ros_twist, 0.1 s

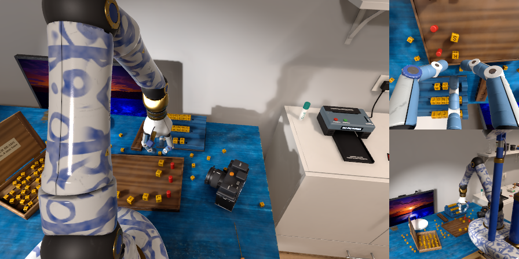R 476 -26 121, 1 1 -100, 54 84 1, 25, tips 0 -21 146, 18 11 147, -18 10 146. Base. Camera -78 -167 731, 73 3 -68, 7 -100 3

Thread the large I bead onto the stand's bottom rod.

twist: {linear: {x: -0.173, y: 0.082, z: -0.007}, angular: {x: 0.08, y: 0.06, z: 1.70}}
gripper: {position: 0.025}
thumb: {thumb_x: 0.000, thumb_y: 0.000, thumb_z: 0.000}
index: {index_x: 0.000, index_y: 0.000, index_z: 0.000}
middle: {middle_x: 0.000, middle_y: 0.000, middle_z: 0.000}
cmd_vel: {linear: {x: 0.000, y: 0.000}, angular: {z: 0.00}}
